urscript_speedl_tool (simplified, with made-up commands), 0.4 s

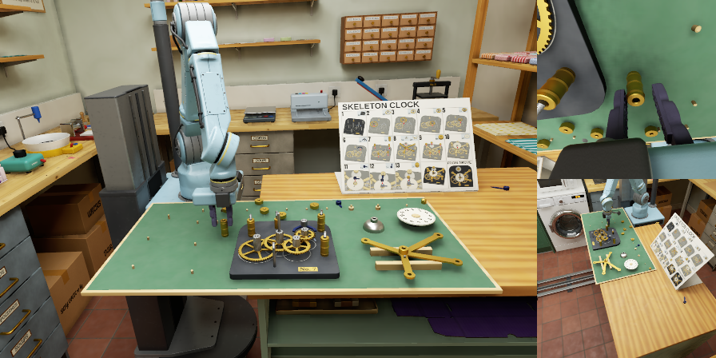R -124 430 786, 0 100 0, -100 0 2, 28. Base. Camera 482, -2 38 93, 100 5 0

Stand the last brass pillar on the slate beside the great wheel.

speedl(in_tool([0.000, 0.000, 0.000, -0.02, -0.01, 0.00]), a=5)
rq_move(255)
set_base([0.000, 0.000, 0.000])
